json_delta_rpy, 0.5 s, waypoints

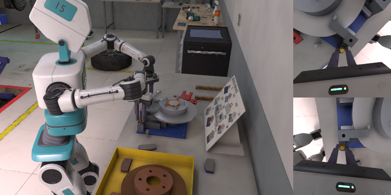R 426 21 81, 0 0 -100, 87 -49 0, 26. L 502 245 81, 0 0 -100, -90 -44 0, 26. Base. Camera 281 -1277 909, 12 88 -47, 99 -14 0

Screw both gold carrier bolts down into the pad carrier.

{"right": {"position": {"x": 0.2, "y": -0.1, "z": 0.0}, "rotation": {"roll": -0.1, "pitch": -0.1, "yaw": 66.7}}, "left": {"position": {"x": -0.1, "y": -0.1, "z": 0.6}, "rotation": {"roll": 0.0, "pitch": 0.0, "yaw": 66.6}}, "base": {"forward": 0.1, "left": 0.0, "turn_left": 0.0}}
